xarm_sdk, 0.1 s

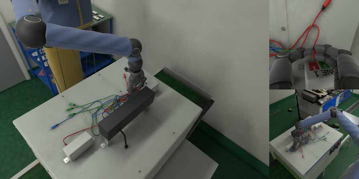R 827 -13 25, -7 25 -96, -2 97 26, 3, tips 0 -14 160, 15 10 160, -15 13 161. Base. Camera 1302 -660 887, -41 54 -74, 73 68 9
arm.set_servo_cartesian([826.7, -13.4, 24.8, 165.1, -3.4, -177.9])
arm.set_gripper_position(15)
arm.move_thumb(0.0, -13.9, 159.9)
arm.move_index(15.2, 10.0, 160.4)
arm.move_middle(-15.2, 12.5, 160.7)
base.move(0.0, 0.0, 0.0)

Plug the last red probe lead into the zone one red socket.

arm.set_servo_cartesian([827.7, -13.7, 25.2, 165.1, -3.1, -177.8])
arm.set_gripper_position(0)
arm.move_thumb(0.0, 7.2, 144.8)
arm.move_index(15.2, -6.8, 150.2)
arm.move_middle(-15.2, -6.3, 149.6)
